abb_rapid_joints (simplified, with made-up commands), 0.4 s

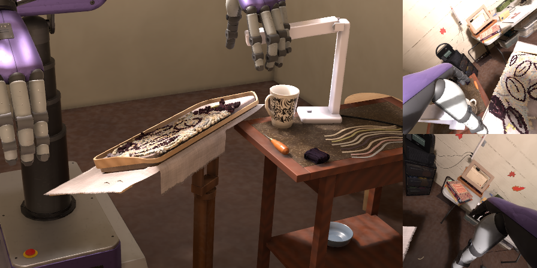R joints 64 12 -33 93 23 -105 34, 900 -171 232, 0 0 -100, 100 0 0, 168, tips 26 -18 216, 37 182 218, 7 183 219, -22 184 213, -49 181 180. L joints 26 62 4 138 61 -101 40, 576 501 226, 0 0 -100, -100 0 0, 168, tips 26 19 216, 37 -183 218, 7 -183 219, -22 -184 213, -49 -181 180. Torso joints 399. Camera 2106 -337 781, -82 38 -43, 41 91 2
T_ROB_R: MoveAbsJ [64.4,12.3,-33.0,93.1,22.7,-105.1,34.2], v10, fine, tool0;
T_ROB_R: g_MoveTo 168.0;
T_ROB_R: Set_thumb [26.1,-18.5,216.2];
T_ROB_R: Set_index [36.9,182.3,218.3];
T_ROB_R: Set_middle [6.9,183.1,219.3];
T_ROB_R: Set_ring [-21.9,183.8,212.8];
T_ROB_R: Set_little [-49.1,180.7,180.1];
T_ROB_L: MoveAbsJ [25.5,61.8,3.9,138.1,61.3,-100.9,40.0], v10, fine, tool0;
T_ROB_L: g_MoveTo 168.0;
T_ROB_L: Set_thumb [26.4,18.6,216.2];
T_ROB_L: Set_index [36.8,-182.5,218.2];
T_ROB_L: Set_middle [7.0,-183.1,219.2];
T_ROB_L: Set_ring [-21.9,-184.0,212.7];
T_ROB_L: Set_little [-49.0,-180.8,180.0];
Set_torso [399.3];

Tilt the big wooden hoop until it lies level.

T_ROB_R: MoveAbsJ [64.4,13.9,-35.6,95.2,24.6,-104.5,37.0], v40, fine, tool0;
T_ROB_R: g_MoveTo 152.7;
T_ROB_R: Set_thumb [26.1,-6.1,217.3];
T_ROB_R: Set_index [36.9,167.8,219.5];
T_ROB_R: Set_middle [6.9,170.9,219.3];
T_ROB_R: Set_ring [-22.0,171.6,212.8];
T_ROB_R: Set_little [-49.1,171.7,185.0];
T_ROB_L: MoveAbsJ [32.0,59.5,-3.0,138.1,57.7,-105.6,45.0], v80, fine, tool0;
